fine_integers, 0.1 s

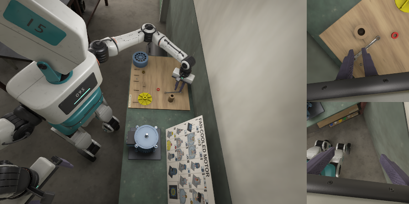R 309 -315 357, 0 0 -100, 0 -100 0, 128. L 474 467 102, 3 -2 -100, -100 -7 -3, 22. Base. Camera 556 -174 1019, -17 44 -88, 85 51 9
30871,-31498,35701,-31410,18,-16,12800,47358,46702,10196,-22979,21362,-525,2222,0,0,0

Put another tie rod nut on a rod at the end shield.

30872,-31496,35706,-31415,19,-12,12800,47238,50661,8455,-24483,19608,-246,2222,-2,-1,0
